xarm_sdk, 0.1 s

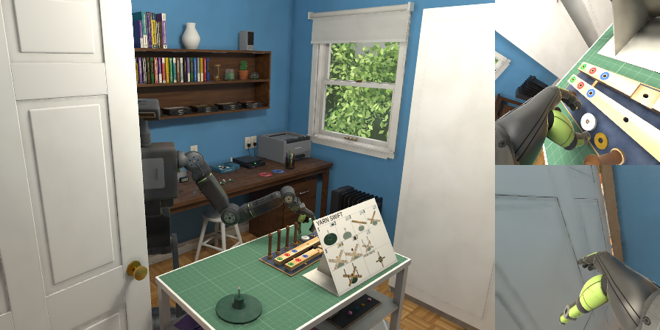R 391 -281 536, 70 51 -50, 69 -66 29, 96, tips 15 -12 123, 21 106 124, 4 106 125, -13 107 122, -28 104 102. L 200 746 66, 0 -1 -100, 19 -98 1, 52, tips 15 -13 124, 23 -80 126, 6 -81 126, -10 -40 66, -22 -39 60. Base. Camera 1803 33 886, -93 24 -27, 25 97 1
right.set_servo_cartesian([391.1, -280.9, 535.7, 149.9, -54.7, 71.4])
right.set_gripper_position(850)
right.move_thumb(14.9, -12.0, 123.1)
right.move_index(21.1, 105.6, 124.2)
right.move_middle(3.9, 106.3, 125.3)
right.move_ring(-12.5, 106.7, 121.6)
right.move_little(-28.1, 104.4, 102.2)
left.set_servo_cartesian([199.9, 745.5, 65.6, 179.5, 0.0, 10.8])
left.set_gripper_position(464)
left.move_thumb(15.1, -13.2, 124.3)
left.move_index(23.4, -80.4, 125.8)
left.move_middle(6.0, -80.7, 125.6)
left.move_ring(-10.1, -39.9, 66.0)
left.move_little(-21.7, -38.8, 59.5)
base.move(0.0, 0.0, 0.0)

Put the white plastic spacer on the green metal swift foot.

right.set_servo_cartesian([391.2, -280.9, 535.6, 149.9, -54.7, 71.5])
left.set_servo_cartesian([200.6, 745.1, 45.5, 179.6, 0.1, 10.7])
left.set_gripper_position(465)
left.move_thumb(15.2, -12.9, 124.3)
left.move_index(23.5, -81.0, 125.6)
left.move_middle(6.8, -80.7, 125.2)
left.move_ring(-10.1, -40.0, 66.3)
left.move_little(-21.0, -38.8, 59.5)
base.move(-0.1, 0.2, 0.0)
